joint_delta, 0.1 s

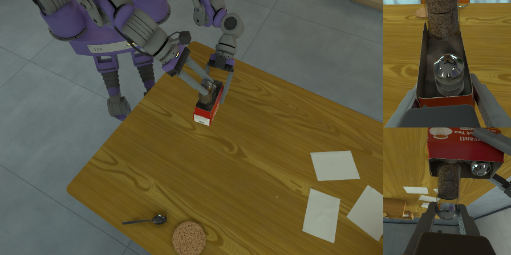R joints -36 21 111 21 41 148, 487 276 989, 39 63 -67, -83 56 5, 32. L joints 36 23 147 58 70 -83, 444 308 860, 66 -45 -60, -56 -83 0, 65. Torso joints 285. Camera 942 143 1608, -47 9 -88, 22 98 -2

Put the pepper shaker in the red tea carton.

R504524544507508495494 L501499500502501499494
